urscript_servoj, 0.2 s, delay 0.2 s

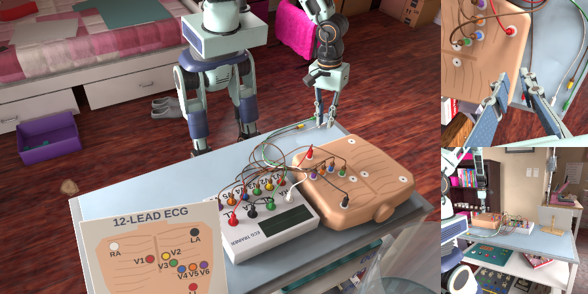R joints 11 39 27 104 -27 34 94, 552 102 187, 14 6 -99, -88 -45 -16, 21. Torso joints 421. Base. Camera 1157 -542 860, -65 31 -69, 43 90 0
servoj([0.1936, 0.6771, 0.4777, 1.8193, -0.4627, 0.5956, 1.6392])
rq_move(216)
set_torso([0.421])
set_base([0.000, 0.000, 0.0000])

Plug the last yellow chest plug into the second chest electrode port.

servoj([0.5270, 0.7465, 0.6934, 1.9348, -0.2693, 0.5454, 1.4727])
